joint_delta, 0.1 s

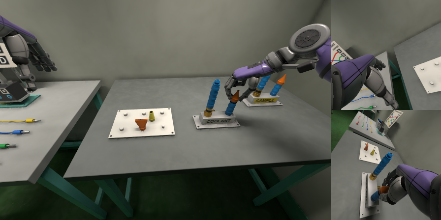R joints 140 85 -98 94 115 -67 -38, 491 -403 133, 2 1 -100, 72 69 2, 19, tips 16 29 124, 23 64 125, 6 62 125, -10 43 56. L joints 126 44 -58 100 67 -100 47, 577 184 262, 0 0 -100, -100 0 0, 96, tips 15 12 123, 21 -106 124, 4 -106 125, -13 -107 122. Torso joints 326. Camera 194 -25 396, 73 -23 -64, -30 -95 0

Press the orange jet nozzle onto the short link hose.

R489502495500501512492485t502525491i498486495m500487494r500499501 L500499499499499500500500
